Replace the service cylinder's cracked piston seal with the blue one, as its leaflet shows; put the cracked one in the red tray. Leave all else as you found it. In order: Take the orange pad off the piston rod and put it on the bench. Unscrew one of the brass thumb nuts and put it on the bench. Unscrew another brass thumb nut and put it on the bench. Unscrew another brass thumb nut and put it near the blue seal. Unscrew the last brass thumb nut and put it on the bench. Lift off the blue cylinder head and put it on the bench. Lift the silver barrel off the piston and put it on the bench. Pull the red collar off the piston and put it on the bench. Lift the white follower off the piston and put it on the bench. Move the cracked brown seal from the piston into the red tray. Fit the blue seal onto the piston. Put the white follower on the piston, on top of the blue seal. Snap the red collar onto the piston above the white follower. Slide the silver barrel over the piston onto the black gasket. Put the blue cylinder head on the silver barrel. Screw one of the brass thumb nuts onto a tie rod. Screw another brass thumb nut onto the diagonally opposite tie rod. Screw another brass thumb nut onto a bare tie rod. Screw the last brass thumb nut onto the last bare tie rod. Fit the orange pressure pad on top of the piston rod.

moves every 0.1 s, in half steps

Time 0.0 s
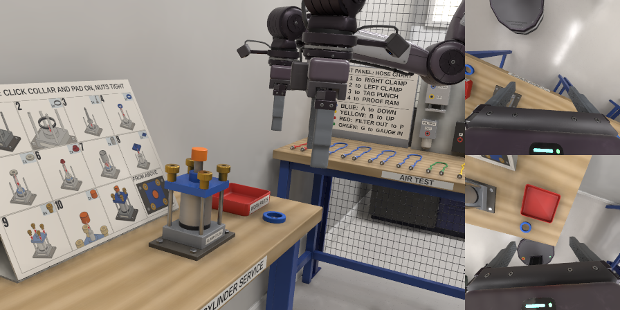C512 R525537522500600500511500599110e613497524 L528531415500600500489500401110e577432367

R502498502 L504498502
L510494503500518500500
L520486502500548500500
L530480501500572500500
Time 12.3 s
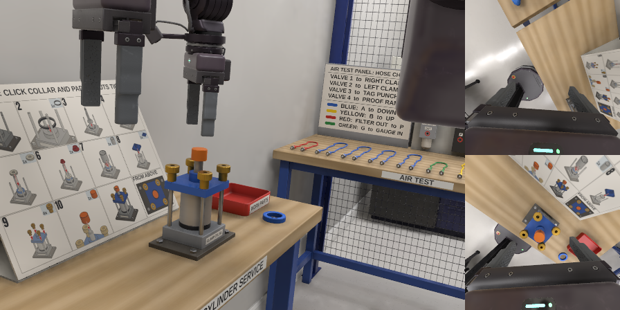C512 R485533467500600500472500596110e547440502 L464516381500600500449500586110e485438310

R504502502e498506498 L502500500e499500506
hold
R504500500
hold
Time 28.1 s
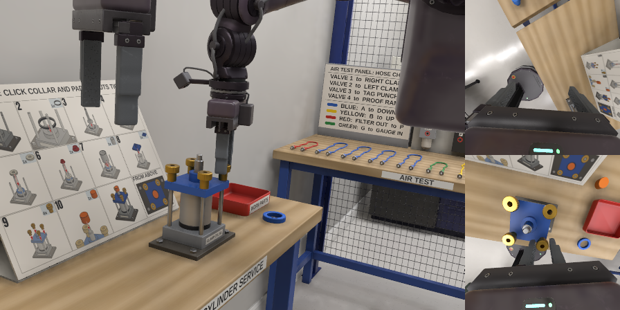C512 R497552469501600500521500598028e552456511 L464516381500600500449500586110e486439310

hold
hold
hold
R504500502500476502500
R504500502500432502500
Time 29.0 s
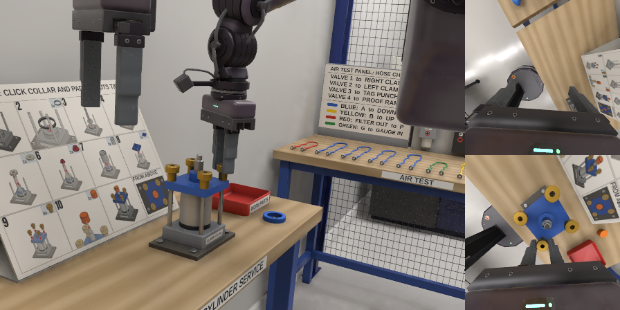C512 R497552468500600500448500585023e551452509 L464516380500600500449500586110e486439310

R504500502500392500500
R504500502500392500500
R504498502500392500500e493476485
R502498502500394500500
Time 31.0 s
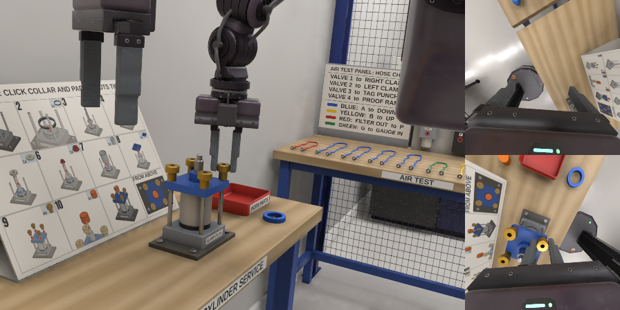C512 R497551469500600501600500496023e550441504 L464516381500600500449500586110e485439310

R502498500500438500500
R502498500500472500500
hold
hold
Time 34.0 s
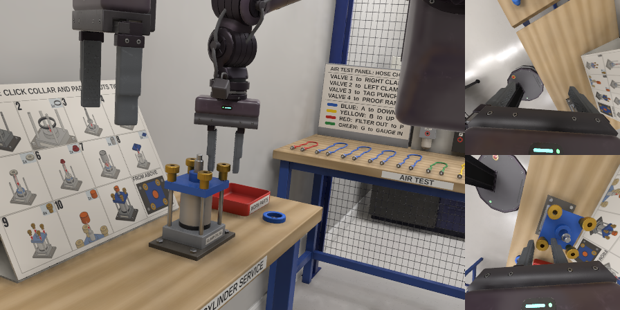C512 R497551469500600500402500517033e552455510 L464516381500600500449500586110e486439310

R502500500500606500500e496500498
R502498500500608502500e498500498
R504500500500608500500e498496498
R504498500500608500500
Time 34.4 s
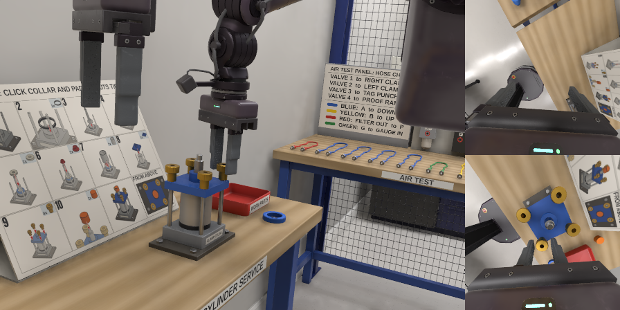C512 R497552469500600500446500584033e552454510 L464516381500600500449500586110e486439310

R502498500500606500500e496502498
R504500500500594500500e496494496
R502498500500576500500
R502500500500546500500
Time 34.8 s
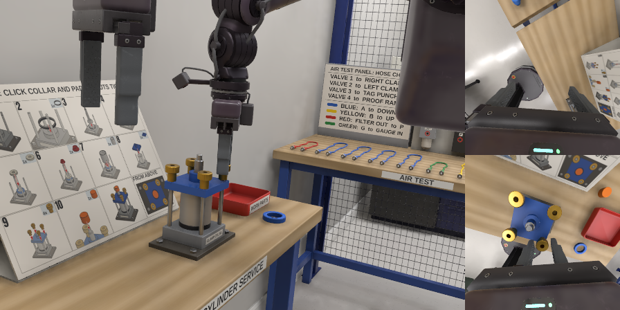C512 R497552469500600500507500600033e552455510 L464516381500600500449500586110e486439310

hold
hold
R504498500
R504498500500500500467
hold
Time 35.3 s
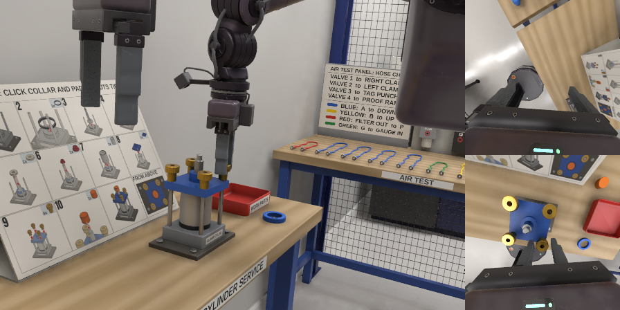C512 R497552469500600500521500598033e552455510 L464516381500600500449500586110e486439310

hold
hold
hold
hold
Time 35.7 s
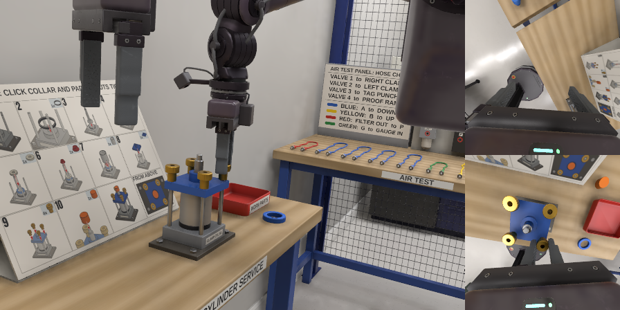C512 R497552469500600500521500598023e552455510 L464516380500600500449500586110e486439310

R502498502500492500500
R502498502500454500500
R502498502500414500500e495478491
R502498502500396500500
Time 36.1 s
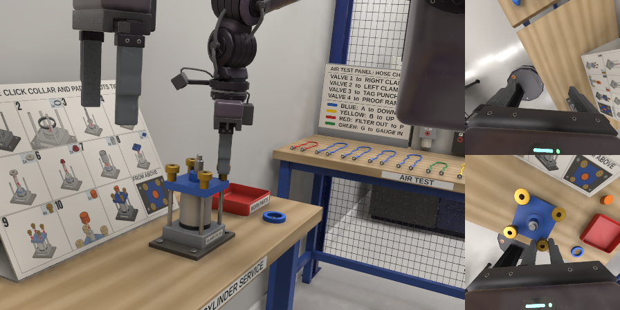C512 R497552469500600500487500599023e551453510 L464516380500600500449500586110e486439310

R502498502500392500500
R502498502500390500500e495472488
R502498502500392500500
R502498502500392500500
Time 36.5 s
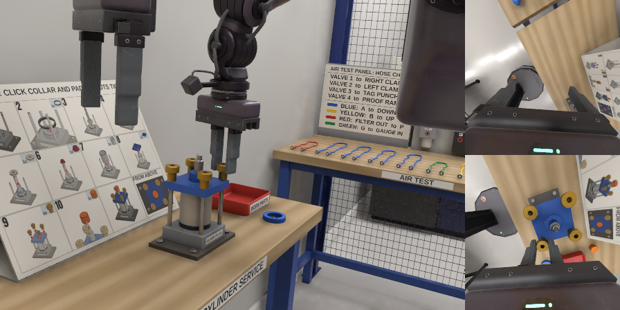C512 R497552469500600500424500565023e550448507 L464516381500600500449500586110e485439311

R502498502500392500500e493476485
R502498502500392500500
R502498502500392500500
R502498502500392500500e497490492
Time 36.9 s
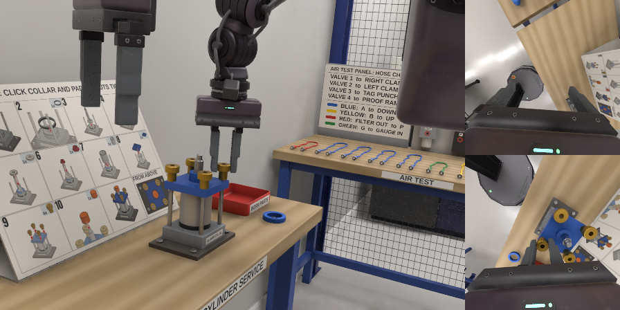C512 R497552469500600500402500479023e550443505 L464516380500600500449500586110e485439311

R502498502500392500500
R502498502500392500500e496500498
R502498502500392500500
R502498502500392500500e498504500
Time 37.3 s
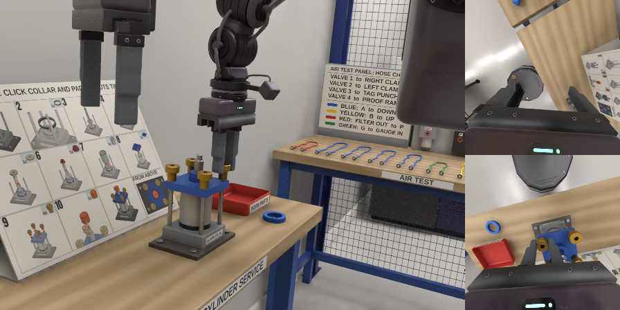C512 R497551469500600500441500419023e550441504 L464516381500600500449500586110e485439311

R502498502500392500500
R502498502500392500500e498504500
R502498502500392500500
R502498502500394500500e498502500
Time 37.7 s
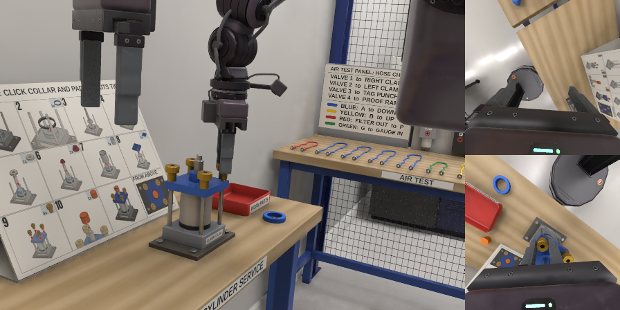C512 R497551469500600500529500404023e550442504 L464516381500600500449500586110e486439310

R502498502500392500500
R502498502500392500500e498502500
R502498502500392500500
R502498502500392500500e498504500
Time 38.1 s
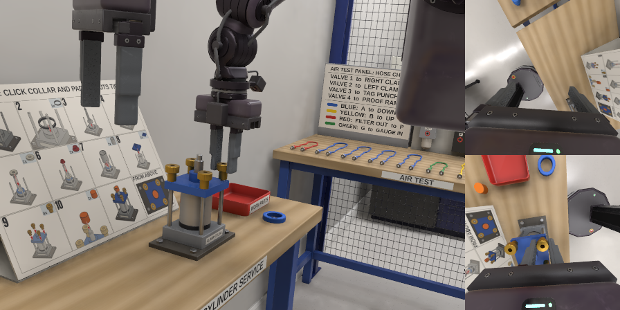C512 R497551469500600500590500457023e550441504 L464516381500600500449500586110e485439310

R502498502500394500500
R502498502500406500500
R502498500500422500500
R502498500500454500500
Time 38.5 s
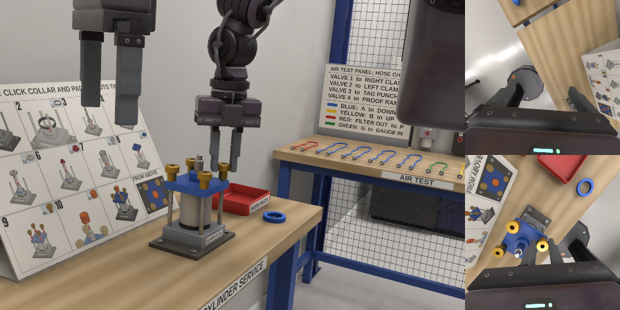C512 R497551469500600500597500526023e549439503 L464516380500600500449500586110e486439310

hold
hold
R502498502500500500510
hold
hold
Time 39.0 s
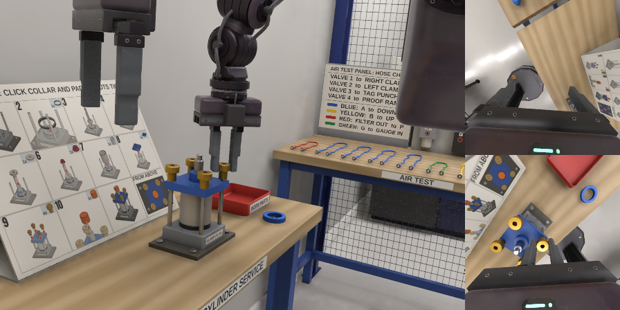C512 R497551469500600500594500533023e549439502 L464516380500600500449500586110e486439310

hold
hold
hold
R504500498500508500500
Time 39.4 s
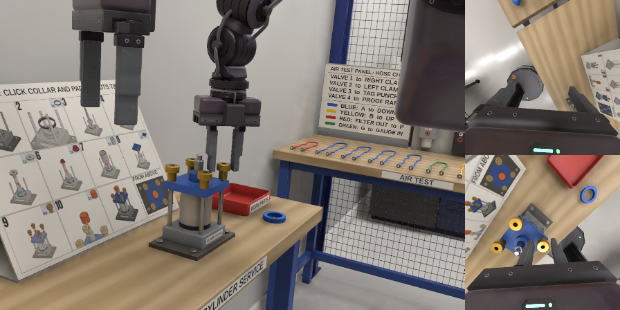C512 R497551469500600500595500532033e549439502 L464516381500600500449500586110e486439310

R504500498500546500500
R504500500500586500500
R504498502500604500500
R504500502500608500500
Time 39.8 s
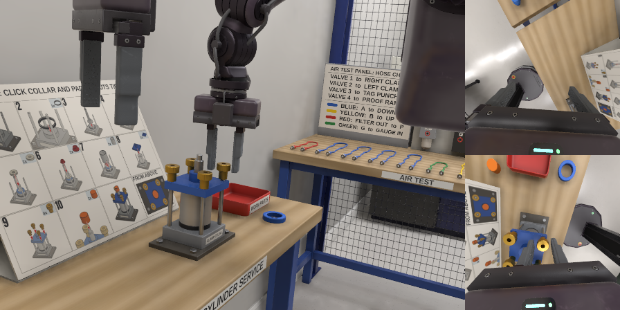C512 R497551469500600500595500468033e550443505 L464516381500600500449500586110e486439310

R504500500502608500500
R504500500502606500500
R502498500500606502500e503520510
R502498500500608502500
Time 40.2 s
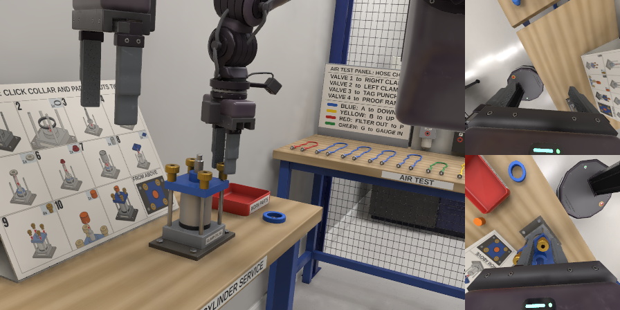C512 R497551469500600500541500409033e551449508 L464516381500600500449500586110e486439310

R502500500500608500500
R504500502500608500500
R504500500500608500500
R504500500500606500500e500518504
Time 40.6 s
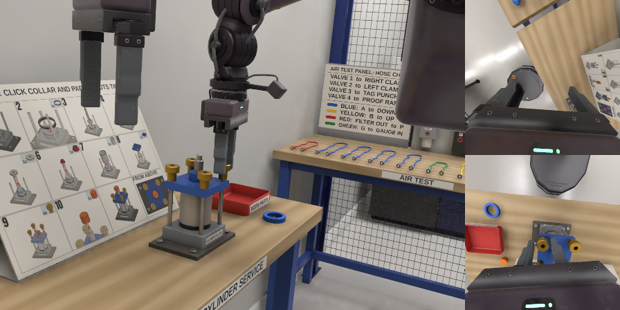C512 R497552469500600500461500408033e552454510 L464516381500600500449500586110e486439310

R502498500500606500500e498496498
R502498500500608500500
R502500498500608500500e496500498
R504500500500608500500e496492496
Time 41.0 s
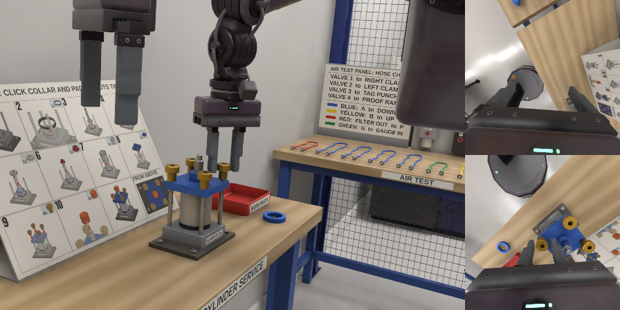C512 R497552469500600500406500467033e552455510 L464516381500600500449500586110e486439310

R504498500500606500500
R502498500500606500500e496502498
R502500500500608500500
R502500500500608500500e494498495
